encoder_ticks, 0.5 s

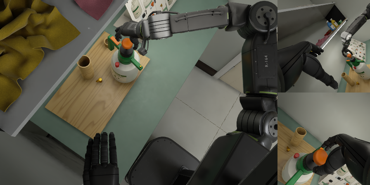R joints 115 55 -113 105 75 -58 53, 573 -230 294, 1 3 -100, 100 7 1, 56, tips 12 5 104, 20 73 106, 5 73 105, -8 34 53, -18 33 48. L joints 135 76 -86 135 109 -46 25, 361 121 537, 37 -44 -82, -53 63 -57, 81, tips 13 10 103, 18 -89 104, 3 -90 105, -11 -90 102, -24 -88 86. Torso joints 776. Base. Camera 347 113 1039, 10 -28 -96, -80 -60 9
3361,2674,763,3246,2904,1390,2650,56,12,5,104,20,73,106,5,73,105,-8,34,53,-18,33,48,3588,2912,1073,3582,3287,1526,2331,81,13,10,103,18,-89,104,3,-90,105,-11,-90,102,-24,-88,86,776,0,0,2048

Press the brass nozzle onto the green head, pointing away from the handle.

3382,2667,784,3235,2945,1360,2639,56,13,4,104,20,73,106,5,73,105,-8,34,55,-18,33,50,3588,2912,1073,3582,3287,1526,2331,81,13,10,103,18,-89,104,3,-90,105,-11,-90,102,-24,-88,86,776,0,0,2048
